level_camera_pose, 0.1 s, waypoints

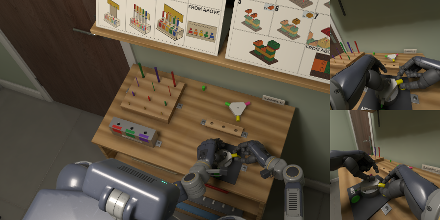R 74 1404 595, -74 66 14, -12 -34 93, 3, tips 15 34 125, 16 59 126, 7 43 73, -10 40 65, -21 40 59. L 25 1380 608, 52 79 33, 12 31 -94, 10, tips 16 -30 124, 16 -65 125, 6 -44 74, -10 -40 66, -21 -39 59. Base. Camera 1445, -12 86 50, 99 14 0
R519851399426566514488466593003t500500500i500500500m500500500r500500500l500500500 L506845402552579533512531406010t500500500i500500500m500500500r500500500l500500500 B500500500

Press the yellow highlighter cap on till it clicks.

R519851399426566514488466593001t500503499i500498499 L506848402551580532510531406033t488523501i500499500l499500500 B500500501
